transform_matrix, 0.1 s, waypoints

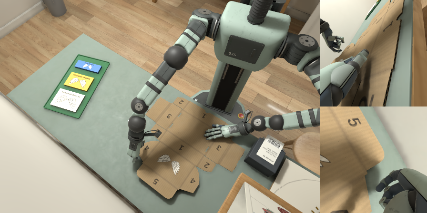R 659 -262 884, -26 0 -97, 97 0 -26, 32, tips 13 9 91, 13 70 91, 5 36 62, -8 34 55. L 411 49 818, 13 -22 -97, -45 85 -26, 25, tips 47 -87 62, 23 -120 82, 4 -130 85, -15 -121 82. Base. Camera 899 -23 1878, -43 -22 -88, -41 91 -3
right matrix: 0.000 0.967 -0.255 0.659 1.000 0.001 0.003 -0.262 0.003 -0.255 -0.967 0.884; gripper: 0.032; thumb: 0.013 0.009 0.091; index: 0.013 0.070 0.091; middle: 0.005 0.036 0.062; ring: -0.008 0.034 0.055
left matrix: -0.882 -0.453 0.129 0.411 -0.471 0.854 -0.222 0.049 -0.009 -0.256 -0.967 0.818; gripper: 0.025; thumb: 0.047 -0.087 0.062; index: 0.023 -0.120 0.082; middle: 0.004 -0.130 0.085; ring: -0.015 -0.121 0.082
base: 0.000 0.000 0.000

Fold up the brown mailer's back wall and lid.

right matrix: -0.001 0.967 -0.256 0.657 1.000 0.002 0.003 -0.262 0.003 -0.256 -0.967 0.862; gripper: 0.031; index: 0.013 0.069 0.092; middle: 0.006 0.036 0.063; ring: -0.008 0.034 0.056
left matrix: -0.882 -0.465 0.079 0.407 -0.472 0.868 -0.155 0.053 0.004 -0.174 -0.985 0.802; gripper: 0.010; index: 0.022 -0.112 0.090; middle: 0.003 -0.113 0.100; ring: -0.015 -0.116 0.088
